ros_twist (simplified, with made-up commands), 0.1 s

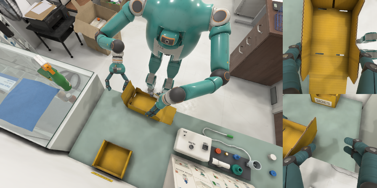R 528 -212 960, 72 16 -68, 31 -95 10, 65, tips 0 -42 145, 12 41 146, -12 41 146. L 541 17 907, -3 -42 -91, -100 8 0, 124, tips 0 73 145, 12 -68 148, -12 -68 148. Base. Camera 847 41 1651, -42 -13 -90, -31 95 1

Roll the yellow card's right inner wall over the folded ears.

right_twist: {linear: {x: 0.003, y: 0.029, z: -0.007}, angular: {x: 0.40, y: 0.15, z: -0.55}}
right_gripper: {position: 0.066}
right_thumb: {thumb_x: 0.000, thumb_y: 0.000, thumb_z: 0.000}
right_index: {index_x: 0.000, index_y: 0.000, index_z: 0.000}
right_middle: {middle_x: 0.000, middle_y: 0.000, middle_z: 0.000}
left_twist: {linear: {x: 0.000, y: 0.000, z: 0.000}, angular: {x: 0.00, y: 0.00, z: 0.00}}
left_gripper: {position: 0.109}
left_thumb: {thumb_x: 0.000, thumb_y: 0.000, thumb_z: 0.000}
left_index: {index_x: 0.000, index_y: 0.000, index_z: 0.000}
left_middle: {middle_x: 0.000, middle_y: 0.000, middle_z: 0.000}
cmd_vel: {linear: {x: 0.000, y: 0.000}, angular: {z: 0.00}}
